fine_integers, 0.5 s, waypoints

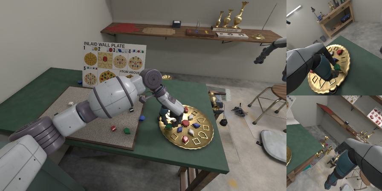R 643 -612 1140, 0 0 -100, 100 0 0, 119, tips 21 -13 152, 30 130 154, 6 130 155. L 578 -184 899, -5 -1 -100, 44 90 -3, 9, tips 22 -36 153, 24 -76 155, 9 -55 81. Base. Camera 206 -9 1433, 74 -8 -67, -11 -99 0
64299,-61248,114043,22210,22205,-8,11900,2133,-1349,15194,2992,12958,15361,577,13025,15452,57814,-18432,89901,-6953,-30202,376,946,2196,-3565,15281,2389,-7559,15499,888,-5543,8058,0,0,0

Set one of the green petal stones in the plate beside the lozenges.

64323,-61278,114019,22214,22209,-6,11900,2126,-1344,15195,2996,12954,15362,572,13022,15453,57912,-18530,88943,-7058,-30078,254,0,2283,-4173,15138,2475,-6957,15332,888,-5546,7994,3,0,0
